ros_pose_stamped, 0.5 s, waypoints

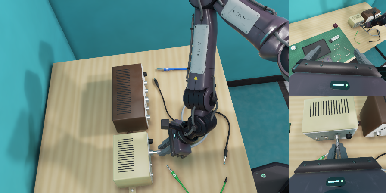R 329 -450 858, 46 -40 -79, -65 -76 0, 14. L 488 63 1147, 20 -71 -67, -96 -28 0, 110. Camera 580 -122 1787, -32 -47 -82, -71 70 -12
right_pose: {position: {x: 0.3290, y: -0.4502, z: 0.8576}, orientation: {x: 0.887, y: -0.330, z: 0.302, w: 0.115}}
right_gripper: {position: 0.0135}
left_pose: {position: {x: 0.4875, y: 0.0635, z: 1.1466}, orientation: {x: 0.732, y: -0.548, z: 0.322, w: 0.244}}
left_gripper: {position: 0.1100}

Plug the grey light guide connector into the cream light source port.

right_pose: {position: {x: 0.3381, y: -0.4584, z: 0.8582}, orientation: {x: 0.886, y: -0.331, z: 0.304, w: 0.116}}
right_gripper: {position: 0.0000}
left_pose: {position: {x: 0.4873, y: 0.0638, z: 1.1466}, orientation: {x: 0.732, y: -0.548, z: 0.321, w: 0.244}}
